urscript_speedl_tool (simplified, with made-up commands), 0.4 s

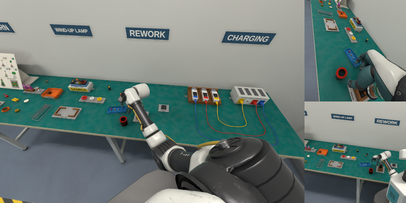R -169 610 496, -18 97 -15, -64 0 77, 37, tips 16 11 124, 15 83 126, 6 43 74, -10 40 66, -21 39 60. Base. Head -34 47. Camera 758, 0 74 67, 100 0 0

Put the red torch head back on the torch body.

speedl(in_tool([0.037, 0.023, 0.126, 0.07, -0.44, -0.62]), a=5)
rq_move(157)
set_thumb([0.000, 0.000, 0.000])
set_index([0.000, 0.000, 0.000])
set_middle([0.000, 0.000, 0.000])
set_ring([0.000, 0.000, 0.000])
set_little([0.000, 0.000, 0.000])
set_base([0.000, 0.000, 0.000])
set_head([0.00, 0.00])
